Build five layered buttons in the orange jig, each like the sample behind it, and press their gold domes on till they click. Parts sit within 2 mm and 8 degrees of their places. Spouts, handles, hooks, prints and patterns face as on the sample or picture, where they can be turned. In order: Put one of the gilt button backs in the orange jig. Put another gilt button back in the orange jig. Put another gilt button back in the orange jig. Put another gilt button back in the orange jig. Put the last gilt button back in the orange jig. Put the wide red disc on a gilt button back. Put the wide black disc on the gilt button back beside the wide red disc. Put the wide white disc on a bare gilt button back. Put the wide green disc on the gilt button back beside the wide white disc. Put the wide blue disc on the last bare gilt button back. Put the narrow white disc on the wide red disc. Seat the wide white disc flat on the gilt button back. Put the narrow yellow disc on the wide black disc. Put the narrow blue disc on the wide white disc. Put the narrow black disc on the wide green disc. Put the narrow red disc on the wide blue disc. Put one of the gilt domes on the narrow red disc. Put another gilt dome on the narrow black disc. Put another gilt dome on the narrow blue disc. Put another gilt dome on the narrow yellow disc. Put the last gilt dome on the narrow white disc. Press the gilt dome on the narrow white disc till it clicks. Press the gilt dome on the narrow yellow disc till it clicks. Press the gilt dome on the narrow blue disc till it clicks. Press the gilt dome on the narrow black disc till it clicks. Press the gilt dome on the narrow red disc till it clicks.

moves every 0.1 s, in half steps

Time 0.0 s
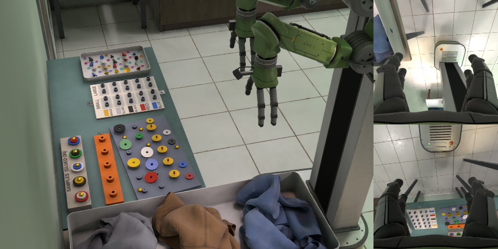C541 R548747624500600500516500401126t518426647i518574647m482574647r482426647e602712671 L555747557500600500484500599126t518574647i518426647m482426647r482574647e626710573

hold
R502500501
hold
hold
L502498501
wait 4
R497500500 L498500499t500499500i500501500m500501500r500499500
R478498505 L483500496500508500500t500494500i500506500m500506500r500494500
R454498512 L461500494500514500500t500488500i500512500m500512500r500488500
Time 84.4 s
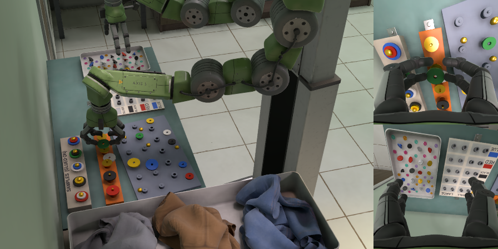C541 R439758666500600500538500408126t518426647i518574647m482574647r482426647e510719650 L436788565494599512600506505015t518519628i518488627m482475630r482524630e517723555

L503516500
L501518498
L503520500i500499500
L503512500t500502501i500496502m500505499r500495499
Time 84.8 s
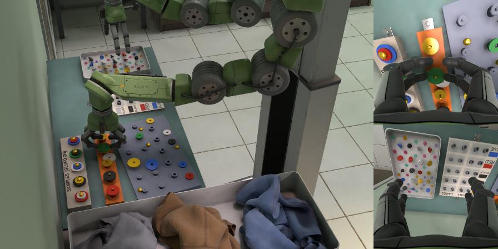C541 R438758666500600500538500408126t518426647i518574647m482574647r482426647e510719650 L436793565493599512600506505015t518519628i518488627m482475630r482524630e517725555

L503504500t500505502i500490503m500501500r500499500
Lt500507502i500487503m500498500r500502501
Lt500506501i500489502m500498500
Lr500502500
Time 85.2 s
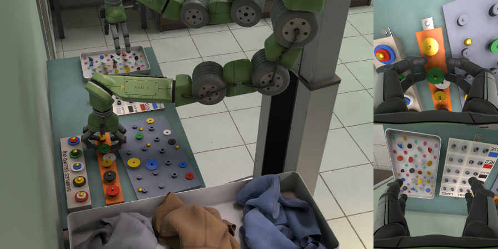C541 R439758666500600500538500408126t518426647i518574647m482574647r482426647e510719650 L436793565493599511600506505034t518526630i518476630m482473631r482526631e517725555

hold
hold
L501492498
L504484498
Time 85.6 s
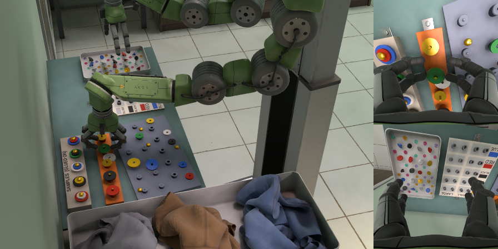C541 R438758666500600500538500408126t518426647i518574647m482574647r482426647e510719650 L436793565493599512600506505038t518527630i518473630m482473631r482527630e517725555

L504474498
L505468497499502502500t500502500i500498500m500499500r500501500
L519472489496512505500
L539480477492524509500m500499500
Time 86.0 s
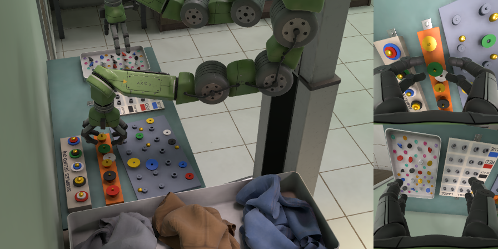C541 R438758666500600500538500408126t518426647i518574647m482574647r482426647e510719650 L438787563491599510600509499041t518529630i518472630m482472631r482528630e519724555

L558488462491530511500m500499500
L570492454488530511500
L574498452488530511500e580538490
L574500452488530508500e582536491
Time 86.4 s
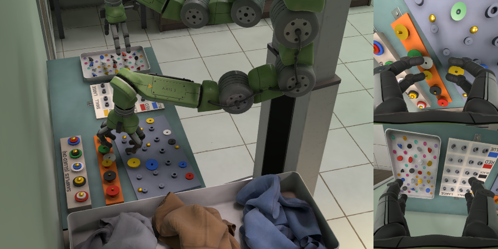C541 R439758666500600500538500408126t518426647i518574647m482574647r482426647e510719650 L451786554484599505596517477042t518529630i518471630m482472631r482528630e536731553

Re497500500 L573504451488530508500e580534493
L573504451485530509500
L569508455485528509500
L562506458487528507500
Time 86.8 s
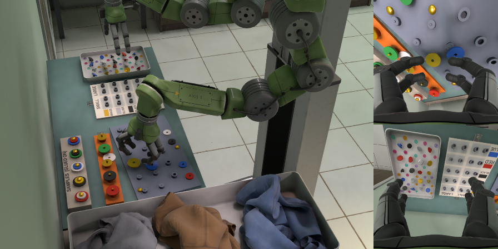C541 R438758666500600500538500408126t518426647i518574647m482574647r482426647e510719650 L465787544478598500587520456042t518529630i518471630m482471631r482528630e553738552

L548506469488524506500
L533504478489520504500
L519502489
hold
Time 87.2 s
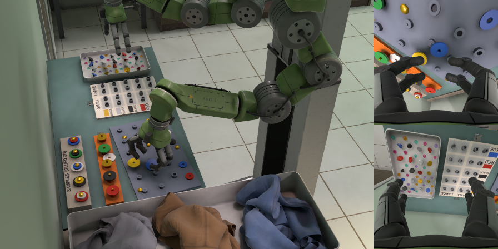C541 R439758666500600500538500408126t518426647i518574647m482574647r482426647e510719650 L471787540475597497581519445042t518529630i518471630m482471631r482528630e562740553

L501500498500500500500
hold
hold
L504516501500496500500e504492501
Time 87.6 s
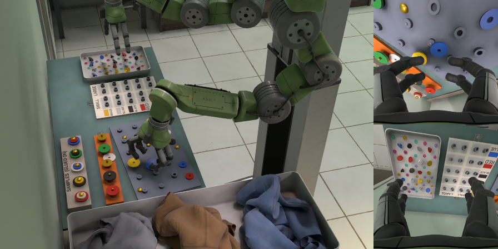C541 R438758666500600500538500408126t518426647i518574647m482574647r482426647e510719650 L471788540475597497581519445042t518529630i518471630m482471631r482528630e562740553

L504532501500492500500
L504536501
L503528500499498502500
L500518500
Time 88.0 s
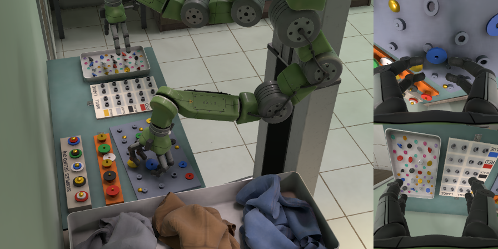C541 R438758666500600500538500408126t518426647i518574647m482574647r482426647e510719650 L471795540475597496583519447042t518529630i518471630m482471631r482528630e563740553

L500512500
hold
L503500500
Lt500496500i500503500m500503500r500497500
L503500500t500494500i500505500m500505500r500495500
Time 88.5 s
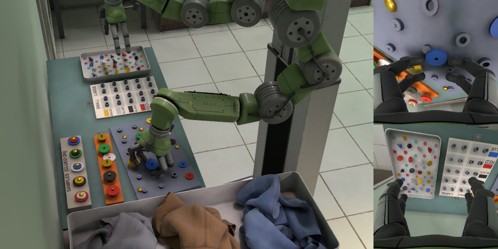C541 R439758666500600500538500408126t518426647i518574647m482574647r482426647e510718650 L471796540475597496583519447040t518528630i518472630m482472631r482528630e563740553

Lm500505500
Li500505500m500505500r500495500
Lt500503500i500499500m500505500r500495500
Lt500501499i500503499m500502499r500498499
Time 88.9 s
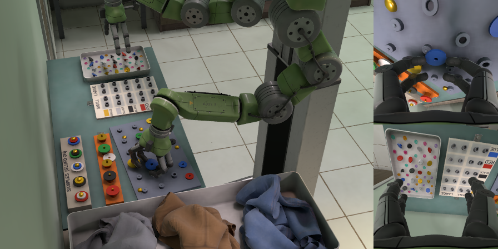C541 R439758666500600500538500408126t518426647i518574647m482574647r482426647e510718650 L471796540475597496583519447034t518525631i518475631m482478631r482522630e563740553

Lt500498499i500506498m500503498r500497498
L503494500
L503486500t500495499i500507498m500504499r500496499
L503478500
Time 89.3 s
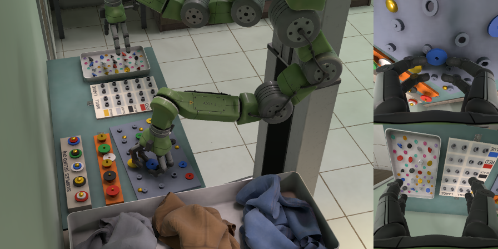C541 R438758666500600500538500408126t518426647i518574647m482574647r482426647e510719650 L472795540475597496583519447032t518525630i518477630m482481629r482519629e563740553

L499472502t500494498i500507498m500504499r500496499
L486470512494500498500r500497500
L467470525490498497500t500496499i500505499m500500501r500500501
L447470540487498497500i500506498
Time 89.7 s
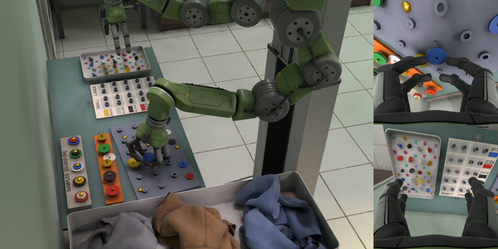C541 R439758666500600500538500408126t518426647i518574647m482574647r482426647e510718650 L468789543476597492583516447031t518524631i518477631m482485628r482515628e559738553

L436474548487498497500r500502501
L429478553487498497500i500505498m500499500
L428484555488498498500
L428488555488500498500
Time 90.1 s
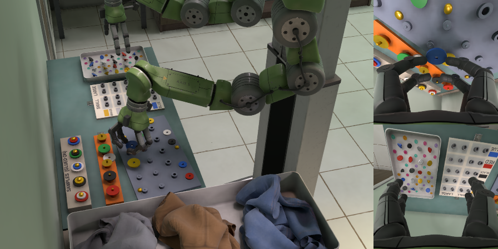C541 R438758666500600500538500408126t518426647i518574647m482574647r482426647e510719650 L454785553479596482585509447031t518524631i518477631m482483629r482517629e543734556

L429492553488500498500
L433494551486498499500i500506498
L440496546487498500500t500496498m500501500r500499500
L454498535490500500500i500507498
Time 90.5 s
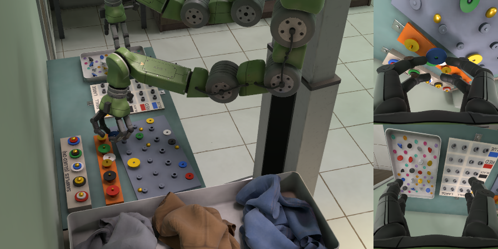C541 R438758666500600500538500408126t518426647i518574647m482574647r482426647e510719650 L441784562481595474585503448031t518524631i518477631m482483629r482517629e527728563

L470500522493500499500t500495497i500507497m500502499r500498499
L487500510
L497500503t500496498i500505498m500499500r500501500
Lt500497499m500498501
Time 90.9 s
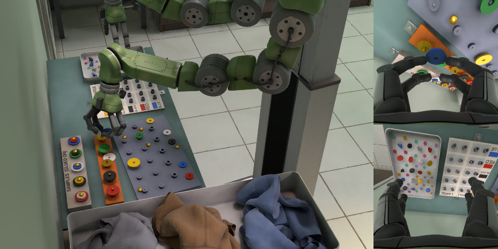C541 R438758666500600500538500408126t518426647i518574647m482574647r482426647e510718650 L435784567482593469585500448031t518524631i518477631m482485628r482515629e521726566

hold
L500498500
L488502508
L473508517502500501500
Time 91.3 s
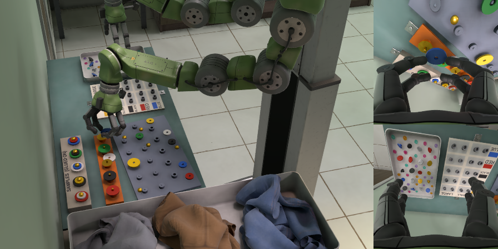C541 R439758666500600500538500408126t518426647i518574647m482574647r482426647e510718650 L434784567481593470585500448031t518524631i518477631m482483629r482517629e520725567

L473510517503500503500
L484510510503500503500
L496510505503500503500
L502512501
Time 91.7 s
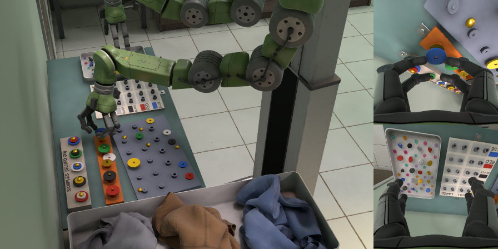C541 R438758666500600500538500408126t518426647i518574647m482574647r482426647e510718650 L429787570480594471585502448031t518524631i518477631m482483629r482517629e517724568

L504516498
L503518497t500498499i500504498
L501514498t500499500i500501500
Lt500501500i500499500
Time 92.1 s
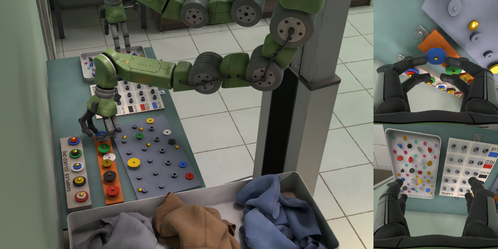C541 R438758666500600500538500408126t518426647i518574647m482574647r482426647e510718650 L430790570480594472585502448031t518524631i518477631m482483629r482517629e517725568

Li500498500m500498500r500502500
L503498500t500503500i500497500m500497500r500503500
Lt500504500i500495500m500491501r500509501
Lt500502500i500497500
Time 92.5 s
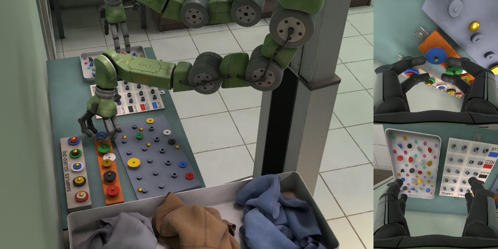C541 R438758666500600500538500408126t518426647i518574647m482574647r482426647e510718650 L429791570480594472585503448036t518526631i518475631m482481629r482519629e517725568

Li500499499m500494501r500506501
Lr500503501
hold
L503492500
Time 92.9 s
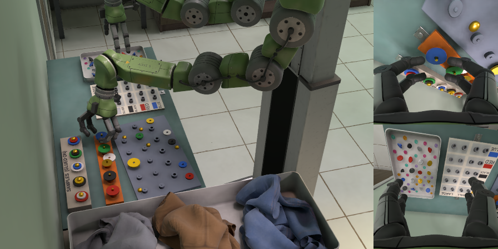C541 R438758666500600500538500408126t518426647i518574647m482574647r482426647e510718650 L429791570480594472585502448039t518528631i518473631m482474630r482526631e517725568

L503484500r500501500
L503472500
L506468499500498500500t500496500i500503500m500503500r500497500
L524472502503486500500t500498500i500502500m500502500r500498500
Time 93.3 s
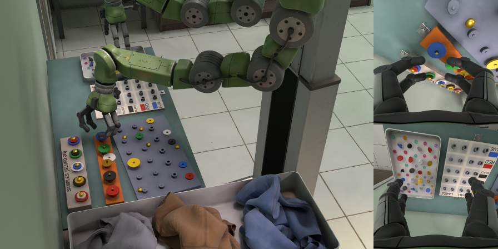C541 R438758666500600500538500408126t518426647i518574647m482574647r482426647e510718650 L430785570480594472586503449035t518526631i518474630m482475630r482526631e517724568

L549484506507474498500t500496498i500505498m500505498r500495498
L574490510507468498500t500497500i500503500m500503500r500497500
L590496513507466498500t500499499i500503499m500503499r500497499e555518495
L597502514507466498500t500500501i500501501m500500501r500499501e559522494
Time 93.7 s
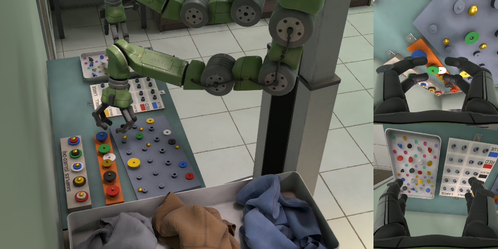C541 R438758666500600500538500408126t518426647i518574647m482574647r482426647e510718650 L445784573487595473595504470029t518523630i518478630m482478630r482522630e526726567

L597504514505466497500t500501500i500501500m500501500r500499500
L597508514505466497500t500498499i500504499m500505499r500495499
L597510514505464497500t500499500i500500501m500500501r500500501
L595510512504464495500i500499501
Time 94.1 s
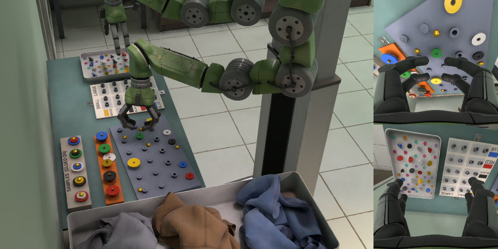C541 R438758666500600500538500408126t518426647i518574647m482574647r482426647e510718650 L465785576494597474600504494027t518522630i518479630m482480630r482520630e539729565

L594510514504464495500
L590512513504466495500
L581512511502466494500m500499500r500501500
L562508509501470496500
